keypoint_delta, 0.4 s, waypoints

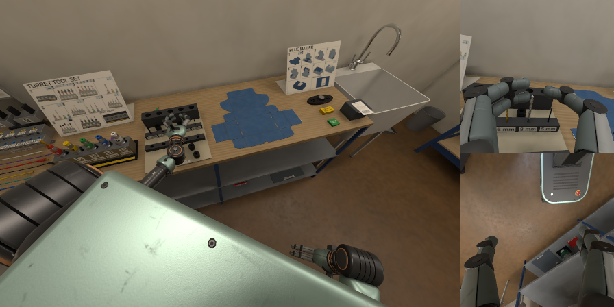R 309 690 -17, 0 100 1, -91 0 42, 126, tips 0 -75 146, 12 74 147, -12 74 147. L -264 532 579, -17 -3 99, 98 -10 16, 19, tips 0 18 130, 12 -18 131, -12 -17 131. Base. Head 24 57. Camera 738, 0 84 55, 100 0 0

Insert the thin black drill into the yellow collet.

R501501500t500500500i500500500m500500500 L560595587480533499473525488t500500500i500500500m500501500 B500500500 E500500
